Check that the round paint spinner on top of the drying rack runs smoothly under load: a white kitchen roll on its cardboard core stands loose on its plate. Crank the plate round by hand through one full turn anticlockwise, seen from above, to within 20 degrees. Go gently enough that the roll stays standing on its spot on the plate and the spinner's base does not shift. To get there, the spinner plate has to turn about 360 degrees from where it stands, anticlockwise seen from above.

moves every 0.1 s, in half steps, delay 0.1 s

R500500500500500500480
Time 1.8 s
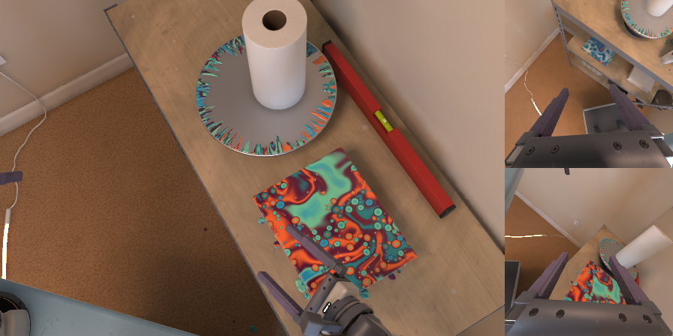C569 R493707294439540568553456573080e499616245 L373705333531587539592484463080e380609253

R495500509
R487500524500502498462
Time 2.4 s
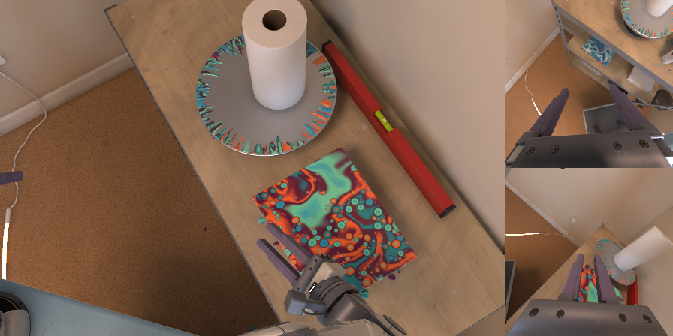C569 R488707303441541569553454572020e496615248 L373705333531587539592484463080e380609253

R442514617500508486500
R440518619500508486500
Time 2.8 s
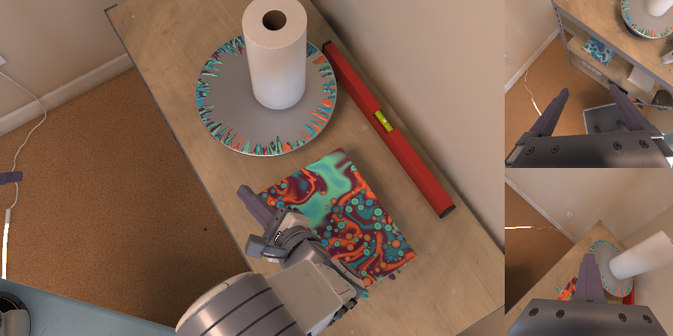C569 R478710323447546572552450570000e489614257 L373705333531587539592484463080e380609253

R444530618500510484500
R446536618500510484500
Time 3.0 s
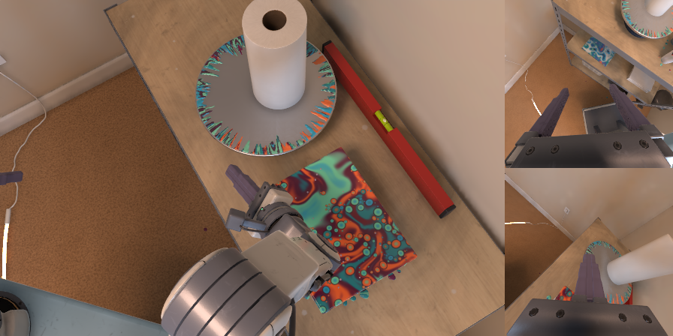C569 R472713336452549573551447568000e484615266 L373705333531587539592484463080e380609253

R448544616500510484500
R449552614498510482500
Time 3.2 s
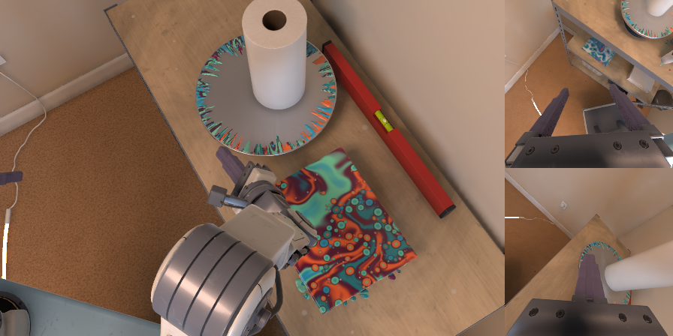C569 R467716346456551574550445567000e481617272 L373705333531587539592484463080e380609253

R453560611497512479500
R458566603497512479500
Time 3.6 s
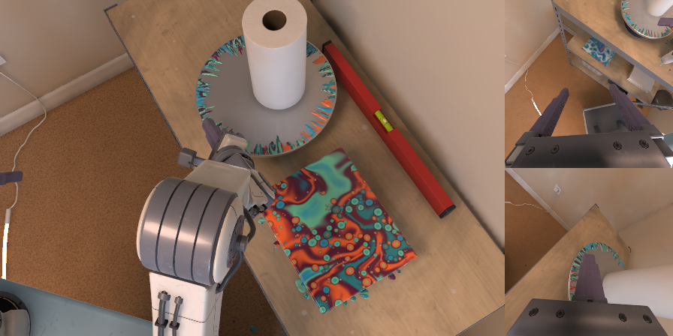C569 R460725362466556576548441565000e476622283 L373705333531587539592484463080e380609253

R487536539
R493520519
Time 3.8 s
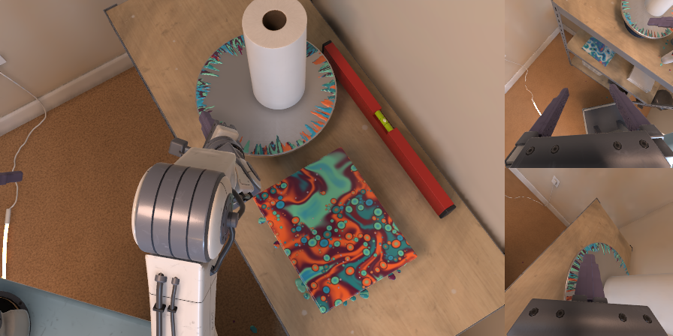C569 R458730367470558575547440565000e473625289 L373705333531587539592484463080e380609253

hold
hold
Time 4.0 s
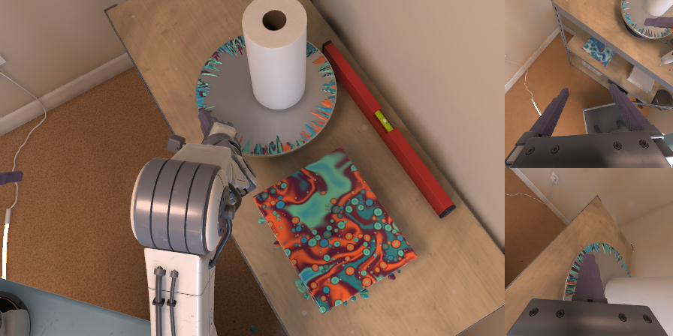C569 R458732369471559575547440565000e472627291 L373705333531587539592484463080e380609253

hold
R501502504
R499510520
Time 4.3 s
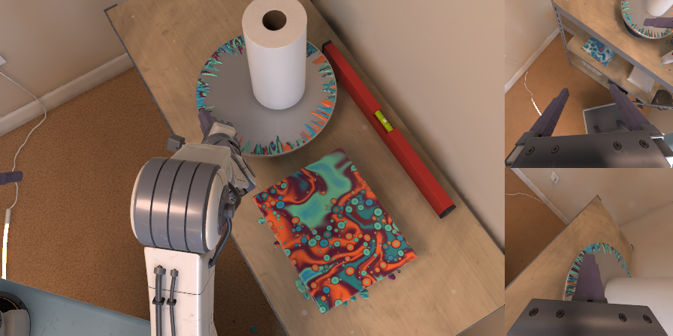C569 R458732369471559576547440565000e472627291 L373705333531587539592484463080e380609253

R499522536
R498536544
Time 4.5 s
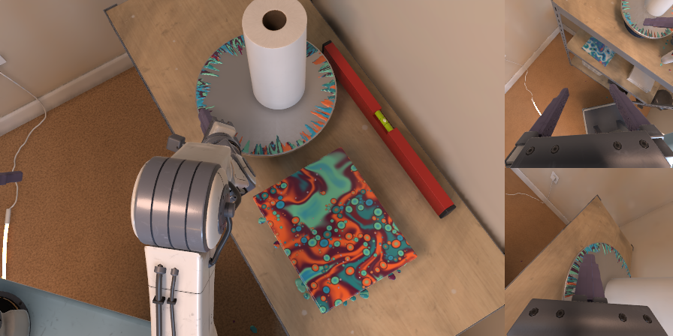C569 R458733371471559576547440565000e472629293 L373705333531587539592484463080e380609253

R499546538
R499544524
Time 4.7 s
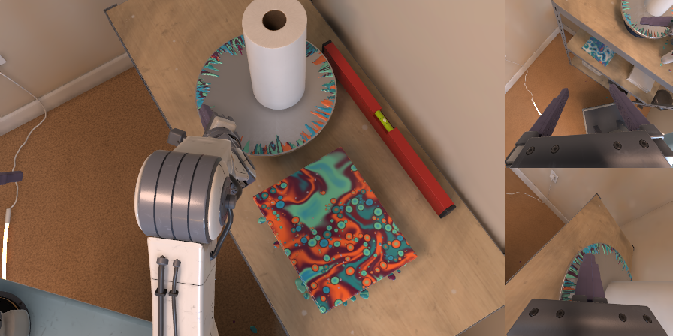C569 R458736374471559575547440565000e472633297 L373705333531587539592484463080e380609253

R500534512
R500520502
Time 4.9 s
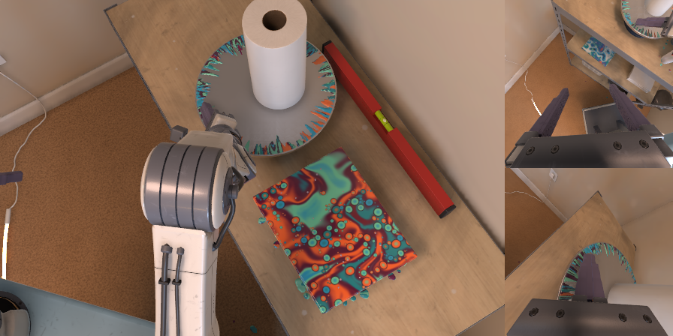C569 R458739376471559575547440565000e472634299 L373705333531587539592484463080e380609253

hold
hold
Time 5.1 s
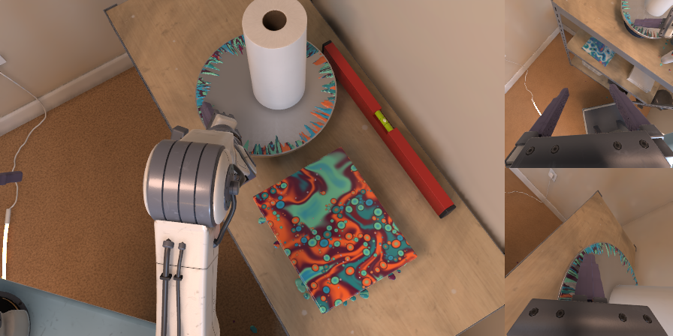C569 R457740377470558576547439564000e472636300 L373705333531587539592484463080e380609253

hold
R503506490
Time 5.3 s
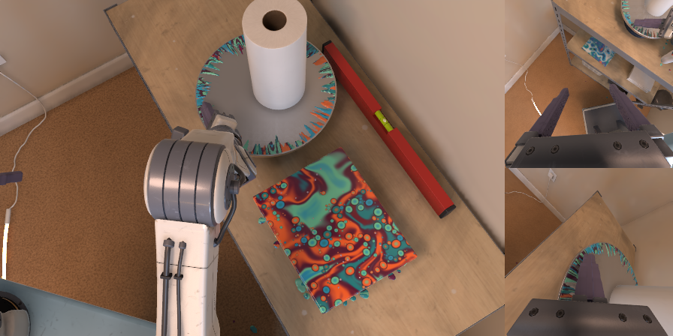C569 R457740377470557576547439564000e472636300 L373705333531587539592484463080e380609253

R508502483496498497500
R514502468496496497500
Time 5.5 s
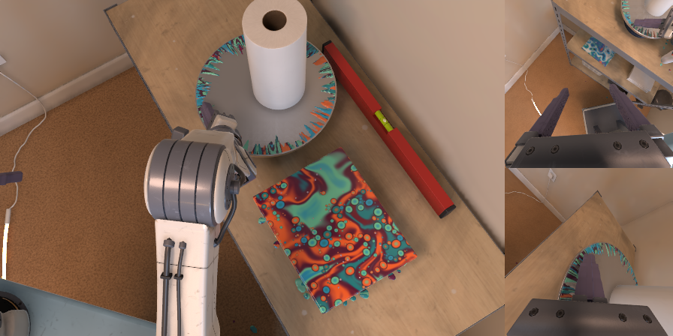C569 R457740376470557576547439564000e473635300 L373705333531587539592484463080e380609253

R524502455496494497500
R536504442494494499500
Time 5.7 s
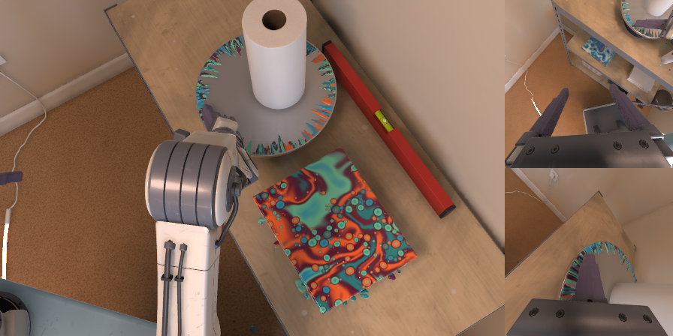C569 R459740374469558575545439565000e474634298 L373705333531587539592484463080e380609253

R547504436494492497500
R559504435494492497500
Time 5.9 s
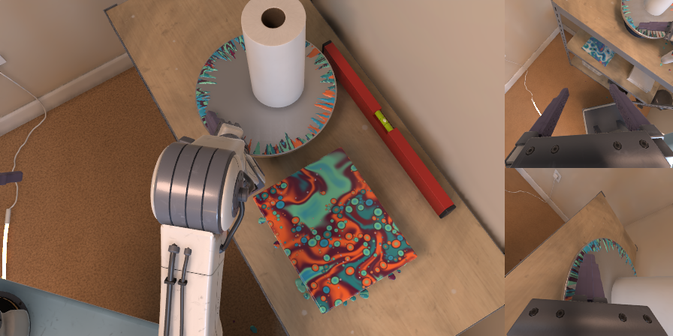C569 R461740370468559574544440566000e476634297 L373705333531587539592484463080e380609253

R571504439496492497500
R580504446496492497500
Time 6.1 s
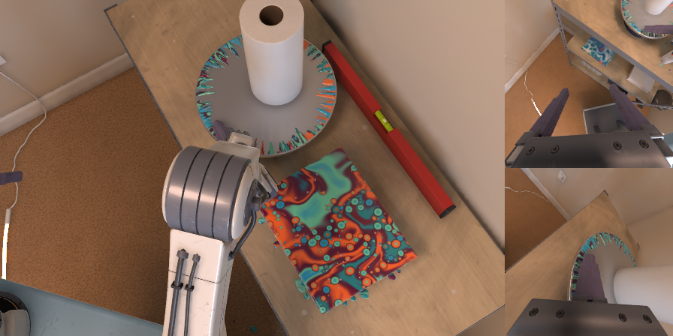C569 R467740363466560572542441569000e482632294 L373705333531587539592484463080e380609253

R587504453496492497500
R591504466498492498500
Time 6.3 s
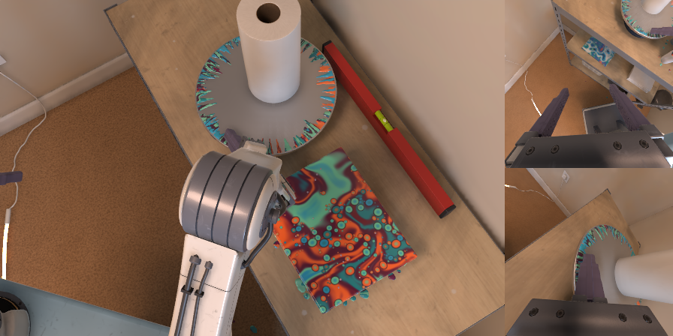C569 R473740359464561571540441570000e488632291 L373705333531587539592484463080e380609253

R596504476498494498500
R598504489500494500500
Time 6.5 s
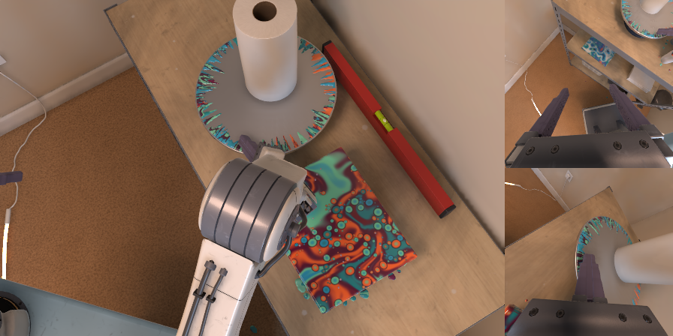C569 R481740356463561570538441572000e493632289 L373705333531587539592484463080e380609253

R599504501
R597504513502496500500
